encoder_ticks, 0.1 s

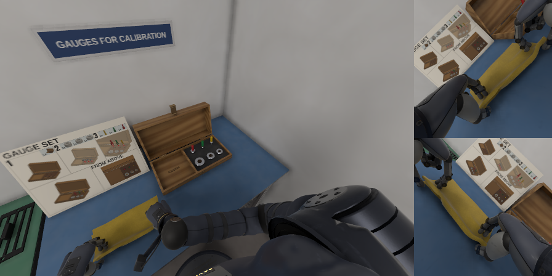R joints 14 14 -70 117 -16 -79 51, 356 65 19, 14 5 -99, 92 37 15, 25, tips 15 27 125, 24 67 126, 6 67 125, -10 40 66, -21 39 59. L joints -37 22 8 135 22 -51 0, 336 266 20, 15 -2 -99, -97 18 -15, 24, tips 15 -27 124, 24 -66 125, 6 -66 125, -10 -40 65, -21 -39 59. Torso joints 790. Base. Camera 123 -37 645, 64 -32 -70, -45 -89 0
2212,2208,1254,3382,1860,1145,2629,25,15,27,125,24,67,126,6,67,125,-10,40,66,-21,39,59,1625,2302,2134,3582,2299,1464,2052,24,15,-27,124,24,-66,125,6,-66,125,-10,-40,65,-21,-39,59,790,0,0,2048

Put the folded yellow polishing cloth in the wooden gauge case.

2213,2205,1256,3398,1863,1126,2622,24,15,27,125,24,67,126,6,67,125,-10,40,65,-21,39,59,1621,2306,2142,3602,2303,1449,2058,25,15,-26,125,24,-66,125,6,-67,125,-10,-40,66,-21,-39,59,790,0,0,2048
